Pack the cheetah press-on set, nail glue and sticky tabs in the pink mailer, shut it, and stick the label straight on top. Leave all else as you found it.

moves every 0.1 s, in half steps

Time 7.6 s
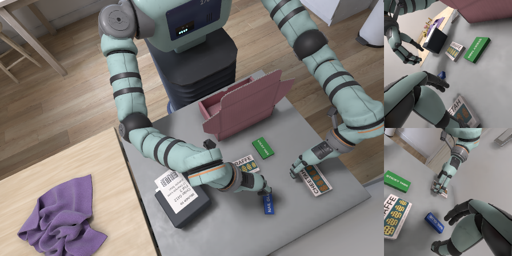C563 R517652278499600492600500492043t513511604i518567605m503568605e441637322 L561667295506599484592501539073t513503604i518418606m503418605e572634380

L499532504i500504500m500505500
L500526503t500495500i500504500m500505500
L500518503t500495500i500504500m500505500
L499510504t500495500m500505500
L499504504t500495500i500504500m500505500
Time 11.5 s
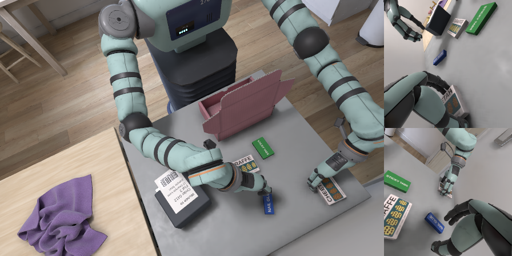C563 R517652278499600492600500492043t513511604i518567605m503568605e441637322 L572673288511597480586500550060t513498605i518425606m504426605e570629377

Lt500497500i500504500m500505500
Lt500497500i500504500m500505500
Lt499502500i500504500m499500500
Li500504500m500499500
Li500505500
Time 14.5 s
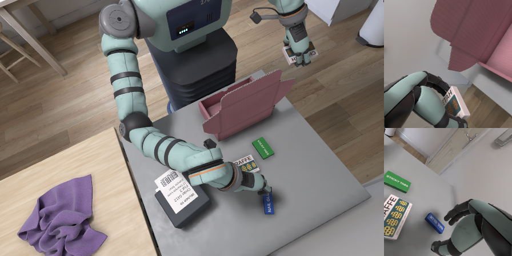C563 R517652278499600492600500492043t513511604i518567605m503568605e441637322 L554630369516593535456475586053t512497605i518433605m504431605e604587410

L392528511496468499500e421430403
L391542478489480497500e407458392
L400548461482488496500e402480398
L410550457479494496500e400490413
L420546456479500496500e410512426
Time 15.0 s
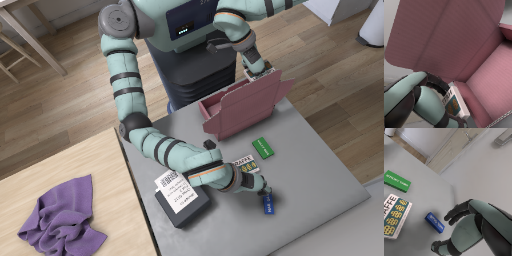C563 R517652278499600492600500492043t513511604i518567605m503568605e441637322 L528643361516596524443489582053t512497605i518433605m504431605e580575384

L429540457479502496500
L444534463480504497500
L461524472486504497500
L480510489t502489500i499508500m500504499e476508487
Le496500499
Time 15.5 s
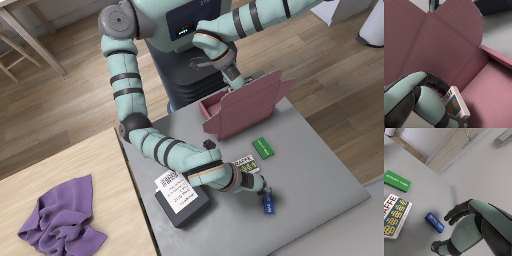C563 R517652278499600492600500492043t513511604i518567605m503568605e441637322 L517650353520597513445500583053t513497605i517433605m504431605e564578373

hold
L501498501499500501500
hold
Lt499488500i500508499m500503499
hold
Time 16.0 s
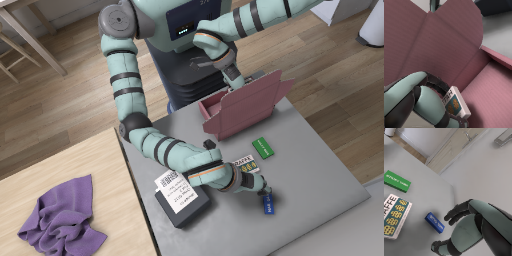C563 R517652278499600492600500492043t513511604i518567605m503568605e441637322 L517650353519597512445500583052t513497605i517433606m504431605e564578373

hold
L500498500
L501498499
hold
hold
hold
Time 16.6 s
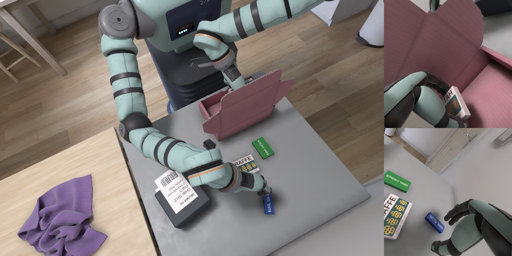C563 R517652278499600492600500492043t513511604i518567605m503568605e441637322 L517650352519597512445500583052t513497605i517433606m503431605e564578373

L500520503
L500544503
L501556501
L501560501e504560487
L501556504e504560490
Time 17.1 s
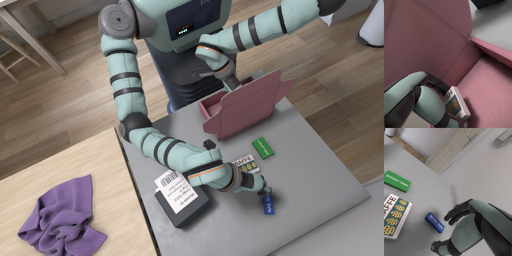C563 R517652278499600492600500492043t513511604i518567605m503568605e441637322 L517662352519597512445500583052t513497605i517433606m503431605e563588370

L501548504
L500536503
L499524504t500491500i500506499
L500512503t500497500i500502500m500501500
L501504501t500501500i500499500m500499500
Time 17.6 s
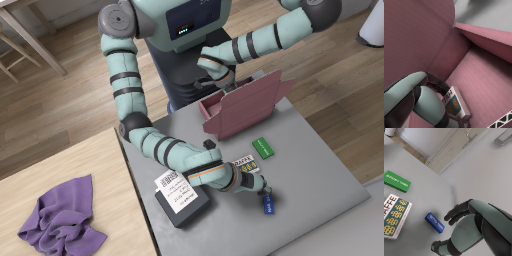C563 R517652278499600492600500492043t513511604i518567605m503568605e441637322 L518672352519597512445500583053t513498605i517433605m503431605e562596369

Lt500501500m500498500
Lt500502500i500498500m500498500
Lt500502500i500497500m500497500
Lt500505500i500493500m500493500
Lt500505500i500489500m500491500
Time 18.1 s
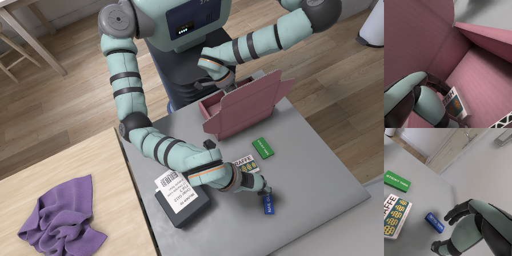C563 R517652278499600492600500492043t513511604i518567605m503568605e441637322 L518672352519597512445500583061t513501604i517429606m503426605e562596369

Lt500502500
R503498503 L499492501t500499500
R518510496499498499500 L496466499t500498500
R535522490499496499500 L496434499501500501500t500497500i500502500m500503500e508458509
R545526489500496500500 L507406510510502504500t500495500i500504500m500506501e534442523
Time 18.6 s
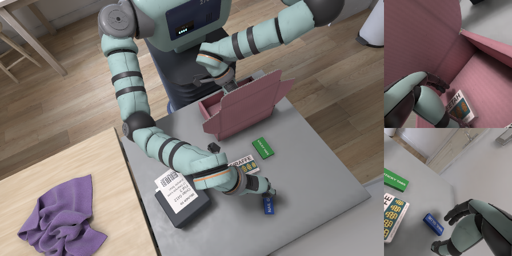C563 R521655277500600492600499493043t513511604i518567605m503568605e445636322 L517665351519597512445500583069t513502604i518420606m503420605e563590370

R547526487499496501500 L525394526518506507500t500495500e559438540
R544524490497494500500 L552410550530512513500t500495500i500503500m500505500e597464561
R540524492 L575436570540518517500t500495500i500504500
R528530494499498499500 L590458577544522519500t500497500
R513536499t500503500i500497500m500498500 L597468573542528517500t500496500i500501500m500502500
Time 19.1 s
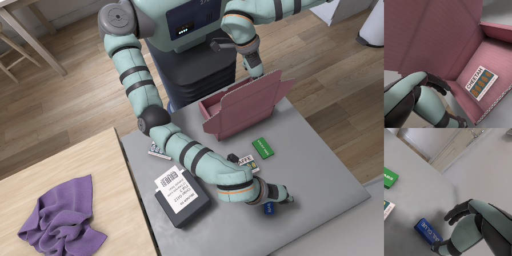C563 R532663273500600491600500497043t513511604i518567605m503568605e456633324 L532644366509592538458469586056t513495605i517426606m503427605e589582389

R503536500t500505500i500495500m500495500 L604474560534534517500t500499500i500501500m500501500e608540629
R499534501t500505500i500495500 L612476542523538517500t500497500i500501500m500501500e590546639
R499526504t500505500i500495500m500496500 L615484505506544517500t500501500m500499500e570558633
R497518503t500504500i500495500m500496500 L612490468487550518500e548560619
R496512501t500504500i500495500m500496500 L594496438476554521500t500501500e525562579
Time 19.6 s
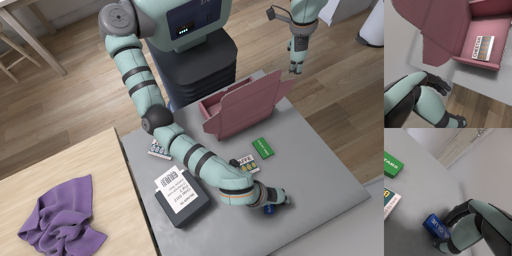C563 R532672273500600491600499497031t513518604i518560605m504562605e457636326 L562639371511589544500456590054t513493605i517427606m503428605e610595425

R497502503t500504500i500495500m500496500 L567500417472556522500
R497502503t500504500i500495500m500496500 L533508405473558521500
Rt500504500i500495500m500496500 L506510395476562518500
Rt499500500i500499500m500496500 L482516397482562518500
Rm500496501 L468522402486562520500
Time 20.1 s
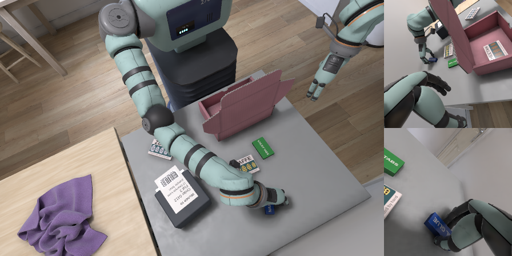C563 R533673273500600491600499497022t513521605i518555606m504556605e457636326 L570642345508598518556481581054t513494605i517427606m503427605e609612420

Rt500499500m500496501 L466524412490560521500
Rt500504499i500497499m500500499 L472524423494554523500
Rt501509498i500494499m500500499 L479522442498544521500
Rt501513497i500492498m500499498 L483518457498534518500
Rm500497499 L489508477499520510500
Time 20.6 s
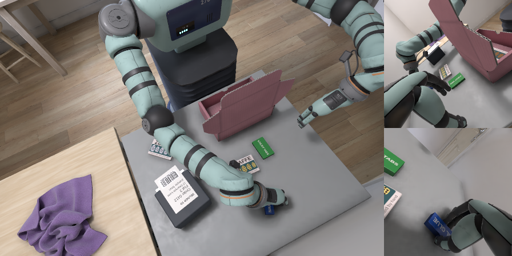C563 R532673273500600491600499497020t513522604i518554605m504555605e457637326 L565648326494599513588499547054t513494605i517427606m503427605e598622399

L494500494
hold
hold
hold
hold
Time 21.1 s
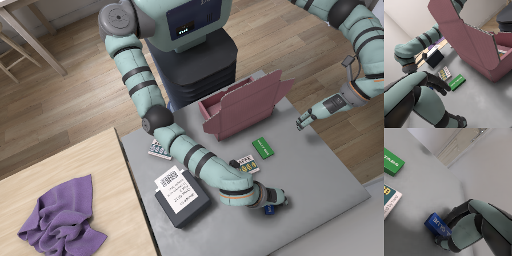C563 R532673273500600491600499497020t513522604i518554605m503555605e457637326 L564649325494599512589500545054t513494605i517427606m503427605e597622398

hold
L497496500
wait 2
L497498503
hold
R497482503
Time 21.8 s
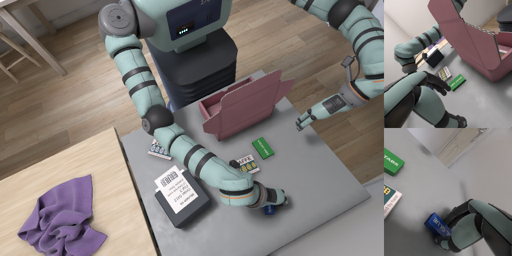C563 R532673273500600491600499497020t513522604i518554605m503555605e457637326 L564649325494599512589500545054t513494605i517427606m503427605e597622398

R497458503500502503500 L499496501
R483438508500508506500
R453426524497516508500
R426434539496522513500 L480502497501498501500m500501500
R405452549500528514500 L453510487504494501500
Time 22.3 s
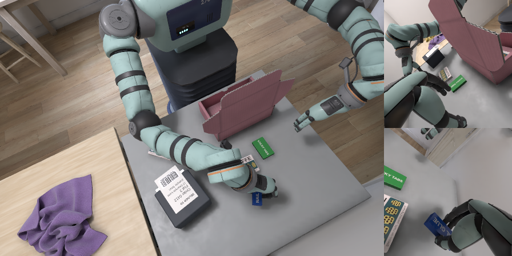C563 R521657279491599489598507484019t513522604i518554605m503555605e447637323 L562650324493599513589500546054t513494605i517427606m503428605e596623397

R395466550503532511500 L435516480506492503500
R395472550501532507500 L428518476506492503500
R398470553501530504500 L431518476506490503500
R398466556503530500500 L435520480503492503500
R402462560503532500500 L444520486501494501500
